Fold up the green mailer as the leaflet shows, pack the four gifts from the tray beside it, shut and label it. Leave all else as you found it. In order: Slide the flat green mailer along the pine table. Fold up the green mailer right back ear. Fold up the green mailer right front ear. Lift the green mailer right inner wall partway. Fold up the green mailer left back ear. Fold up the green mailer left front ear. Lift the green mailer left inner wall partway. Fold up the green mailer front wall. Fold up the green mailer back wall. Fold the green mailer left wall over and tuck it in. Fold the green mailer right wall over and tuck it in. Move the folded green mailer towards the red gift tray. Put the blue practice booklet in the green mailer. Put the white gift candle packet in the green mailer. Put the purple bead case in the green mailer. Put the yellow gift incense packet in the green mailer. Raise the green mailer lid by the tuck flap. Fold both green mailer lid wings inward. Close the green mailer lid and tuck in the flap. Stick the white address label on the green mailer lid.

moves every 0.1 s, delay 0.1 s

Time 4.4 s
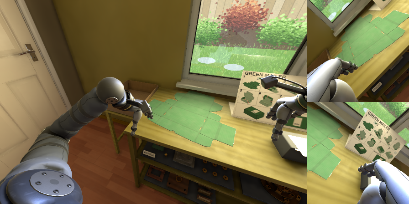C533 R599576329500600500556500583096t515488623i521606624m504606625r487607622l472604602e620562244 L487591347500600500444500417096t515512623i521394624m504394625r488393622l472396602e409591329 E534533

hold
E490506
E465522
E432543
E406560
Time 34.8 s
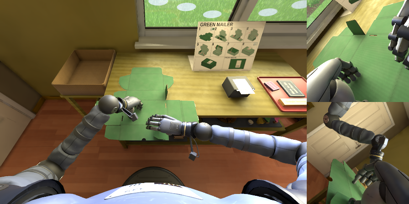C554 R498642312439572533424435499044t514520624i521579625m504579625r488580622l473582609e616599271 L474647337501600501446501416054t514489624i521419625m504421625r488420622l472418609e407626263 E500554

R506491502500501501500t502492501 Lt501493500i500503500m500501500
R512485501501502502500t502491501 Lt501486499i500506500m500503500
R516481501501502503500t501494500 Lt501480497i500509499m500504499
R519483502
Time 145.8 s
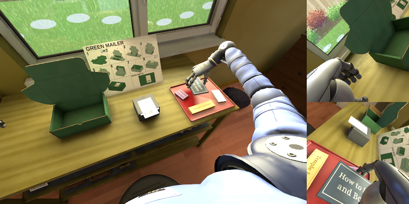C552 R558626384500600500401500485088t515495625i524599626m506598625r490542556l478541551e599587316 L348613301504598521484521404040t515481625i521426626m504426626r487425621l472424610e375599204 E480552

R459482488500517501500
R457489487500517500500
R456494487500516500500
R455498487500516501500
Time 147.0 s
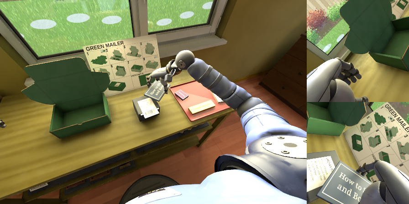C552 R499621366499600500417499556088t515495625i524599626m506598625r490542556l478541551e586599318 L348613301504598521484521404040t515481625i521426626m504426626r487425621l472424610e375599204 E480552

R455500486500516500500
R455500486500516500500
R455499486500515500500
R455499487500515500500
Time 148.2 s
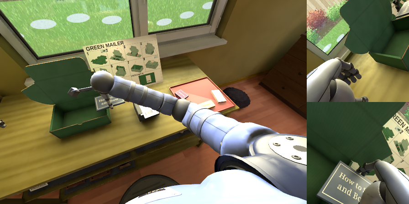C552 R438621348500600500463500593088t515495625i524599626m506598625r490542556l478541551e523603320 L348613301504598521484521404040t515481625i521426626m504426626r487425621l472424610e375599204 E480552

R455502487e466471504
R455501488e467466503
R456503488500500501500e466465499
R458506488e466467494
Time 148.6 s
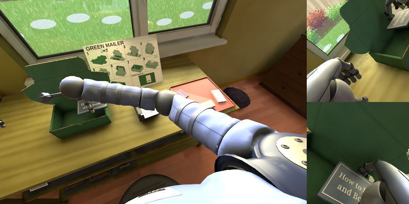C552 R418622343500600501465499594088t515495625i524599626m506598625r490542556l478541551e507589320 L348613301504598521484521404040t515481625i521426626m504426626r487425621l472424610e375599204 E480552

R465513491e471474491
R475522494e478484490
R486531496e487493492
R495538498e494502494
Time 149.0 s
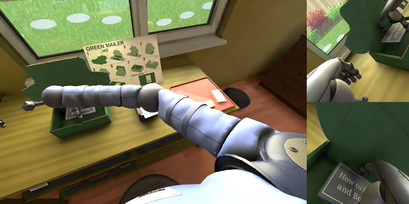C552 R406632340500600501465499594088t515495625i524599626m506598625r490542556l478541551e497580316 L348613301504598521484521404040t515481625i521426626m504426626r487425621l472424610e375599204 E480552

R499536500e497510493
R500528500e498512493
R500520499e499509494
R501516499
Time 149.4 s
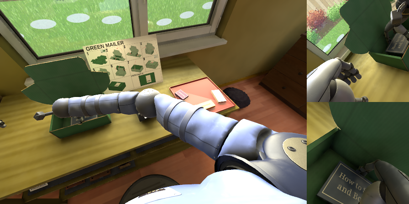C552 R406645339500600501465499594088t515495625i524599626m506598625r490542556l478541551e495585313 L348613301504598521484521404040t515481625i521426626m504426626r487425621l472424610e375599204 E480552

R501510500
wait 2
Rt501508501i499497500m500495500r500501500
Rt500504501i500499500m500498500
Rt500499500i500501500m500501500r500499500
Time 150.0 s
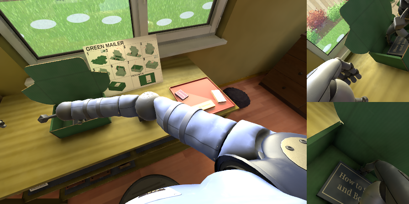C552 R406647339500600501464499593088t515495625i523599626m506598625r490543556l478541551e495586312 L348613301504598521484521404040t515481625i521426626m504426626r487425621l472424610e375599204 E480552

Rt500498500i500502500m500502500r500499500
Rt500498500i500503500m500503500
Rt500497499i500503499m500504500
Ri500501500
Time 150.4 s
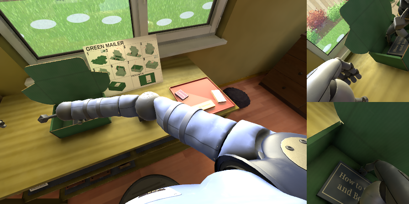C552 R406647339500600501465499593094t515492624i524602626m506601625r490542556l478541551e495586312 L348613301504598521484521404040t515481625i521426626m504426626r487425621l472424610e375599204 E480552

Rm500503500
Rm500502500
hold
hold
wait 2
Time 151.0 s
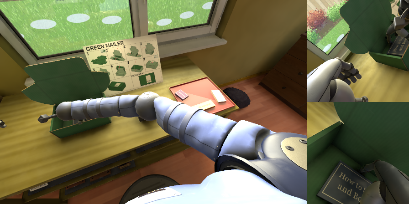C552 R406647339500600501465499593096t515490623i524602626m506604625r490542556l478541551e495586312 L348613301504598521484521404040t515481625i521426626m504426626r487425621l472424610e375599204 E480552

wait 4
Rm500499500
hold
R500494500
R500483500
R500470500t500499500i500501499m500501500r500499502l501498502
R500459500i500502499r500499506l501498505
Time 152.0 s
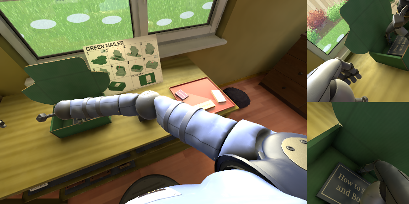C552 R406642339500600501465499594096t515490623i524602626m506604625r490542556l478541551e496583314 L348613301504598521484521404040t515481625i521426626m504426626r487425621l472424610e375599204 E480552

R505458501500499500500t500499500i500503499r500499505l501498505e507480515
R512463503500498500500m500501500
R523474507500496500500r500500502l500500502
R534485510500493500500r500500502l500500502e537486530
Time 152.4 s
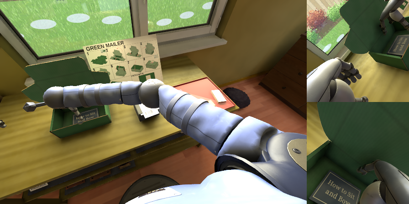C552 R409625340499600501462499593096t515489623i523603625m506605625r490540562l479539556e503577322 L348613301504598521484521404040t515481625i521426626m504426626r487425621l472424610e375599204 E480552

R542494511499492500500r500500502e546491530
R546498512499491500500r500500502l500500502e551502525
R547500512499490499500r500500502
R548499512500490499500r500500502
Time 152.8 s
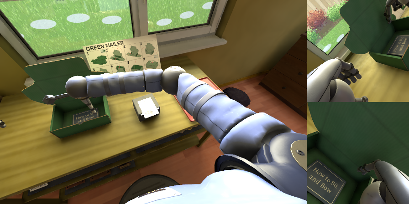C552 R428622345499600501451499587096t515489623i523603625m506605625r490540564l478539558e525575334 L348613301504598521484521404040t515481625i521426626m504426626r487425621l472424610e375599204 E480552

R548499511500491500500
R548500511499491500500
R548500510499490500500e554494505
R547500510500490500500
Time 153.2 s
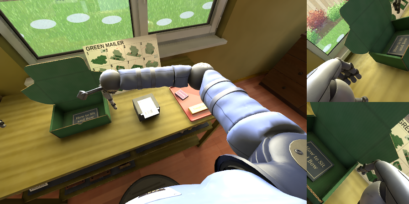C552 R449622350499600501439499579096t515489623i523603625m506605625r490540566l478539559e549575338 L348613301504598521484521404040t515481625i521426626m504426626r487425621l472424610e375599204 E480552

R548500509500491499500
R548500508499491499500
R548500508499490500500
R548500508500490500500
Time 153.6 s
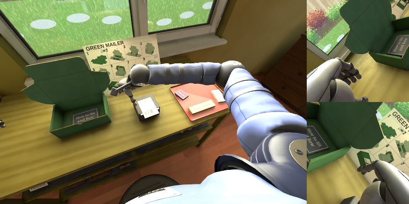C552 R471622354499600501427499569096t515489623i523603625m506605625r490540566l478539559e573573335 L348613301504598521484521404040t515481625i521426626m504426626r487425621l472424610e375599204 E480552

R548499508500491500500e548489483
R548499508500491500500e546488480
R548500508500491500500e542489478
R548501507499490500500e540488476
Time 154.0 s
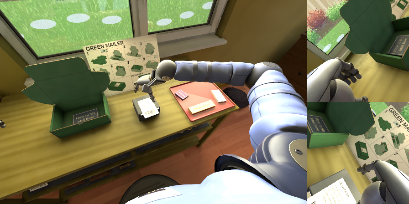C552 R492622358499600501418499558096t515489623i523603625m506605625r490540566l478539559e594568326 L348613301504598521484521404040t515481625i521426626m504426626r487425621l472424610e375599204 E480552

R548500508499490500500
R548500509500491500500
R548500508500491499500
R548500508500490499500
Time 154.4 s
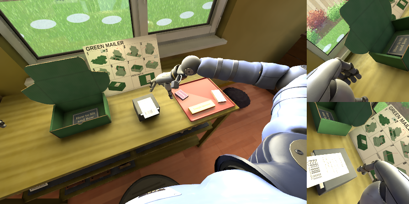C552 R511622361499600500412499547096t515489623i523603625m506605625r490540566l478539559e606565317 L348613301504598521484521404040t515481625i521426626m504426626r487425621l472424610e375599204 E480552

R548500508500490500500
R548500508500490500500
R548500507500490500500
R548500507500490500500
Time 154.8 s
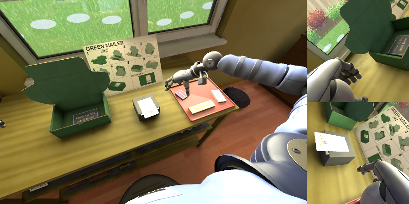C552 R535622365499600500405499532096t515489623i523603625m506605625r490540566l478539559e617562305 L348613301504598521484521404040t515481625i521426626m504426626r487425621l472424610e375599204 E480552

R548500508500490499500
R548500508500490499500
R548501508500490500500
R548501508500490500500
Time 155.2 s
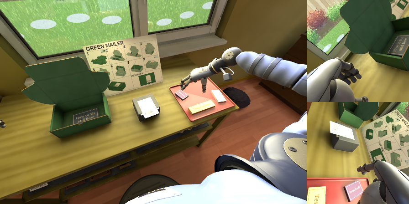C552 R557622368499600500401499517096t515489623i523603625m506605625r490540566l478539559e620561300 L348613301504598521484521404040t515481625i521426626m504426626r487425621l472424610e375599204 E480552

R548503508500490499500
R547507507500490499500
R545513507500490500500
R543519507500490500500e492506513
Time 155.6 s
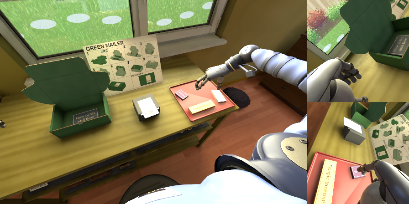C552 R578624372499600500400499502096t515489623i523603625m506605625r490540566l478539559e620562301 L348613301504598521484521404040t515481625i521426626m504426626r487425621l472424610e375599204 E480552

R541522507500491499500e490506515
R538523507500491499500
R530520505500492499500
R521515503500495499500
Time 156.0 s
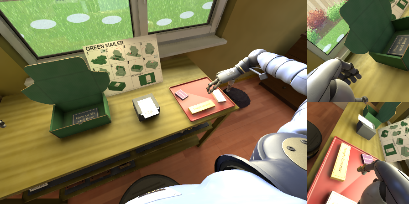C552 R595634374498600500401498488096t515489623i523603625m506605625r490540566l478539559e614566308 L348613301504598521484521404040t515481625i521426626m504426626r487425621l472424610e375599204 E480552

R513509502500497499500
hold
hold
Ri501500500m500499500
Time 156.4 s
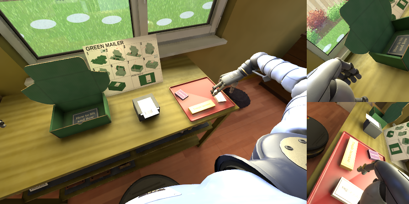C552 R600637375499600499401499484096t515489623i523603625m506605625r490540566l478539559e612567310 L348613301504598521484521404040t515481625i521426626m504426626r487425621l472424610e375599204 E480552

Rt500508501i500492500m500491500
Rt500511501i500489500m500488500
Rt500513501i500490500m500488500
Rt500511500i500490500m500488500
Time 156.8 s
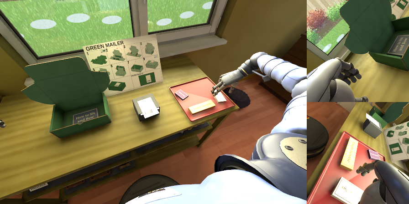C552 R600637375499600500401499484081t515498625i523594626m506595625r490540566l478539559e612567310 L348613301504598521484521404040t515481625i521426626m504426626r487425621l472424610e375599204 E480552

Rt500510500i500495500m500494500
Rt500504500i500496500m500495500
Rt500504500i500496500m500496500
Rt500504500i500498500
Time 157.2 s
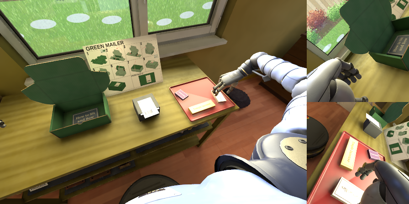C552 R600637375499600500401499484064t515508625i524587626m506587625r490540566l478539559e612567310 L348613301504598521484521404040t515481625i521426626m504426626r487425621l472424610e375599204 E480552

Rt501518499i499492500m500491499r500500498l501501498
Rt500504500i500498500m500497500r500500501l501500500
Rt500496500i501500500m500501500r500500501
Ri501503500
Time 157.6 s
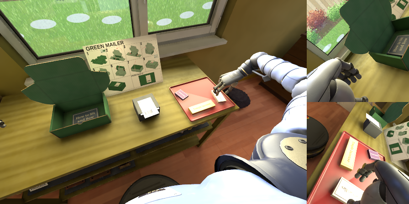C552 R600637375499600500401499484048t515518625i523581626m506580625r490540565l479539558e612567310 L348613301504598521484521404040t515481625i521426626m504426626r487425621l472424610e375599204 E480552

Rm500503500l500500501
hold
R500504500
R501511500500501500500
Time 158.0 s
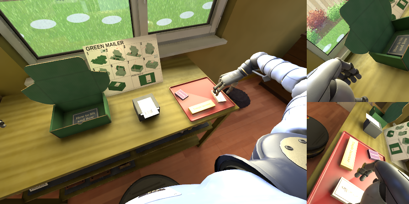C552 R600637375499600500401499484059t515510625i524584626m506584625r490540566l479539560e612568310 L348613301504598521484521404040t515481625i521426626m504426626r487425621l472424610e375599204 E480552

R501515500
R500516500
R500515500
R500513500
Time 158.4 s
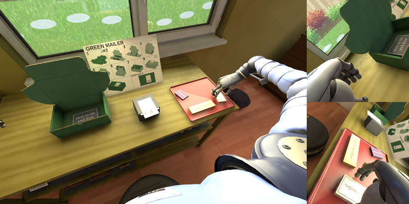C552 R600644375499600499401499485059t515510625i524584626m506584625r490540566l479539560e610571311 L348613301504598521484521404040t515481625i521426626m504426626r487425621l472424610e375599204 E480552

R500509500
hold
hold
hold
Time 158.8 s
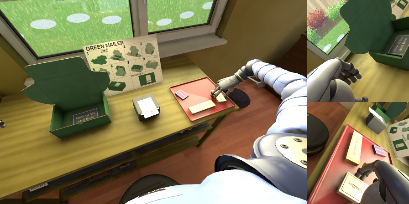C552 R600646375499600500401499485059t515510625i524584626m506584625r490540566l479539560e609572312 L348613301504598521484521404040t515481625i521426626m504426626r487425621l472424610e375599204 E480552

Rt500505500i500496500m500495500
R500500500
Ri500495500m500495500
Rt500504500i500495500m500495500
Rt500504500i500495500m500495500
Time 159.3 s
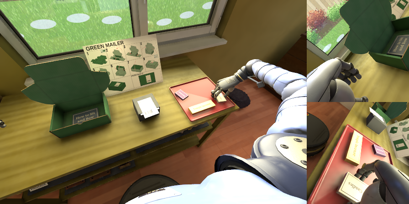C552 R600646375500600500401500485051t515513625i524579626m506579625r490540566l479539560e609572312 L348613301504598521484521404040t515481625i521426626m504426626r487425621l472424610e375599204 E480552

Rt500504500i500494500m500495500
Rt500499500i500494500m500501500
Rt500504499i499498499m500499499r500500499
Rt500509499i499497499m500497499r500500497l500500498
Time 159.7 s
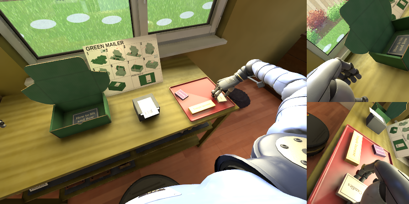C552 R600646375499600500401499485048t515512625i524575626m506576625r490540566l479539560e609572312 L348613301504598521484521404040t515481625i521426626m504426626r487425621l472424610e375599204 E480552

Rt501511499m500496499l501500497
Ri500496499m500496499r500500497
Rt501510499i500495499m500496499r500500497l501501497
Rr500500497
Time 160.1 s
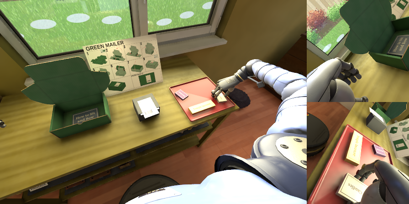C552 R600646375499600500401499485047t515514624i524575625m506576625r490540563l479539557e609572312 L348613301504598521484521404040t515481625i521426626m504426626r487425621l472424610e375599204 E480552

Rr500500497l500500498
Rr500500497l500500498
hold
R500498500r500501497l500501498
R500493500
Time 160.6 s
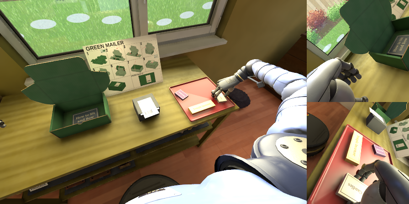C552 R600646375499600500401499485046t515514624i524575625m506576625r490540559l479540553e609572312 L348613301504598521484521404040t515481625i521426626m504426626r487425621l472424610e375599204 E480552

R500487500
R501483499r499501499l500501499
R500482499
R500484500
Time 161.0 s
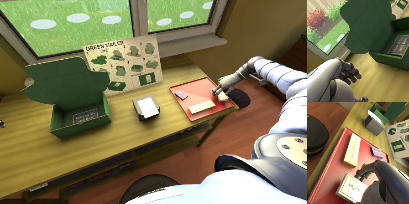C552 R600641375499600500401499485046t515514624i524575625m506576625r490541557l478541552e612569310 L348613301504598521484521404040t515481625i521426626m504426626r487425621l472424610e375599204 E480552

R500488500r500501499l500501499
R500494500
R500498500
hold
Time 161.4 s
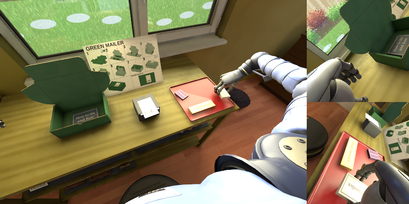C552 R600636375499600500401499485046t515514624i524575625m506576625r490542556l478542551e613567309 L348613301504598521484521404040t515481625i521426626m504426626r487425621l472424610e375599204 E480552

hold
R492493499
R484485498
R476477496500499500500
R468472495500498500500
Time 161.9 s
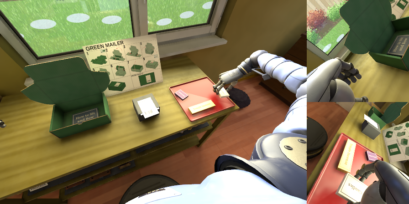C552 R595632374499600500401499485046t515514624i524575625m506576625r490542556l478542551e615565307 L348613301504598521484521404040t515481625i521426626m504426626r487425621l472424610e375599204 E480552

R462473494500498500500e506488494
R459478493500498501500
R456486493500498501500
R454493493500498500500
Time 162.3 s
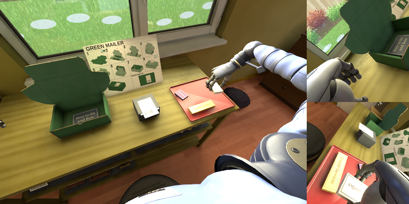C552 R578622372499600500402499481046t515514624i524575625m506576625r490542556l478542551e617562305 L348613301504598521484521404040t515481625i521426626m504426626r487425621l472424610e375599204 E480552

R453497493500498500500
R453499492
R453500492500498501500
R453500493500498501500
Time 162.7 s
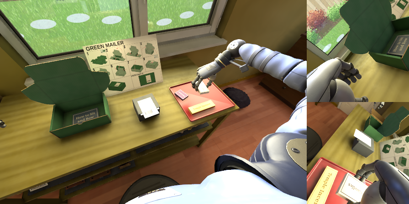C552 R557621368500600500402500479046t515514624i524575625m506576625r490542556l478542551e614563308 L348613301504598521484521404040t515481625i521426626m504426626r487425621l472424610e375599204 E480552

R453500493500498500500e488501514
R453499492500498500500e486499516
R453499492
R453500492500498501500
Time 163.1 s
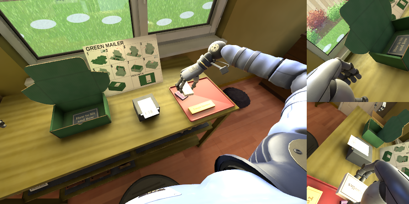C552 R536621365500600500403500476046t515514624i524575625m506576625r490542556l478542551e608564315 L348613301504598521484521404040t515481625i521426626m504426626r487425621l472424610e375599204 E480552

R453500493
R453500493500498500500
R453499493500498500500
R453499493e473502519
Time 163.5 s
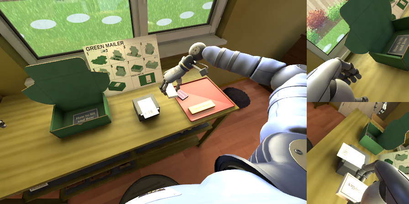C552 R515621362500600499404499473046t515514624i524575625m506576625r490542556l478542551e597567324 L348613301504598521484521404040t515481625i521426626m504426626r487425621l472424610e375599204 E480552

R453499492500498501500e471499519
R453499492
R453500493501498500500
R453500493501498500500
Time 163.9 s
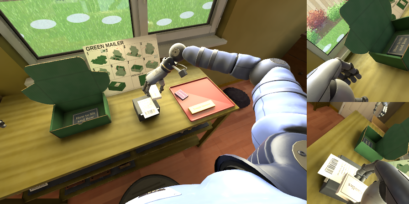C552 R494620358499600499404499470046t515514624i524575625m506576625r490542556l478542551e583567332 L348613301504598521484521404040t515481625i521426626m504426626r487425621l472424610e375599204 E480552

R453499492
R453499492500498500500e462500512
R453500492e461499510
R453500492500498501500e459500508
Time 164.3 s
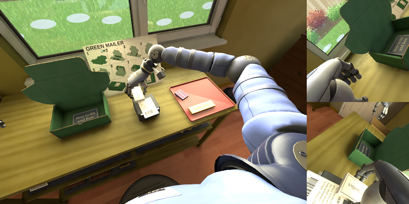C552 R473620355500600499405500467046t515514624i524575625m506576625r490542556l478542551e565568338 L348613301504598521484521404040t515481625i521426626m504426626r487425621l472424610e375599204 E480552

R453500492
R454500491501499500500
R454500490501499500500
R454500489
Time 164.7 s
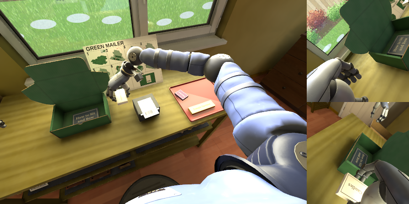C552 R452621351500600499406500465046t515514624i524575625m506576625r490542556l478542551e546569339 L348613301503598521484521404040t515481625i521426626m504426626r487425621l472424610e375599204 E480552

R454501487500499501500e457499496
R455501486e456497494
R455501486
R455502485
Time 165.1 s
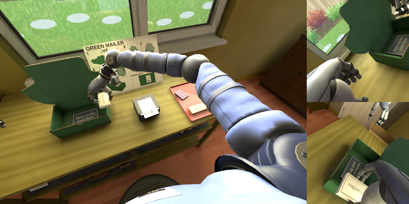C552 R431621346499600499407499464046t515514624i524575625m506576625r490542556l478542551e526568336 L348613301504598521484521404040t515481625i521426626m504426626r487425621l472424610e375599204 E480552

R456503484
R458504485
R466511488
R476520491
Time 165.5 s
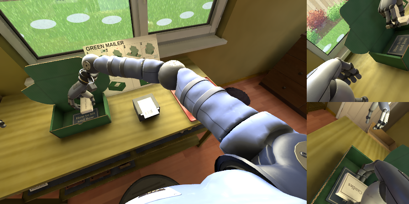C552 R412623339499600499407499464046t515514624i524575625m506576625r490542556l478542551e508570327 L348613301504598521484521404040t515481625i521426626m504426626r487425621l472424610e375599204 E480552

R487530495
R495536498e487516488
R499533500e491513491
R500525500
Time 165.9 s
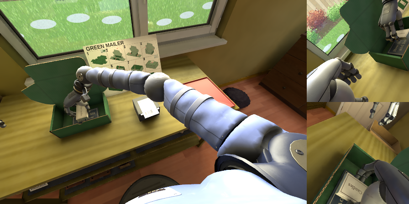C552 R407637337499600499407499464046t515514624i524575625m506576625r490542556l478542551e501577321 L348613301504598521484521404040t515481625i521426626m504426626r487425621l472424610e375599204 E480552

R500518500
R500513500
R501507500
hold
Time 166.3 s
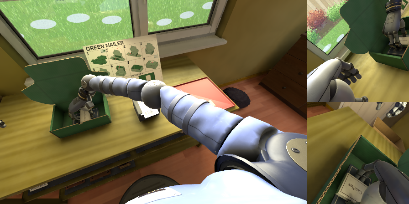C552 R407645337499600499407499464046t515514624i524575625m506576625r490542556l478542551e500580319 L348613301504598521484521404040t515481625i521426626m504426626r487425621l472424610e375599204 E480552

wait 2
Rt501505500i500498500m500497500
Rt499500500i500499500m500499500
R500500500t500498500i500501500m500502500
Rt500497500i500503500m500503500
R500500500t500497500i500504500m500504500
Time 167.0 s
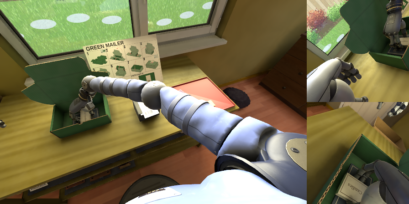C552 R407645337499600499407499464049t515512624i524576625m506577625r490542556l478542551e500580319 L348613301504598521484521404040t515481625i521426626m504426626r487425621l472424610e375599204 E480552

Rt500493500i500509500m500509500r500499502l500499501
Rt500485500i500517500m500516500r500497503l501498504
Rt500483500i499517500m500518500r500498506l500499503
Rt500489500i499513500m500513500l501498505
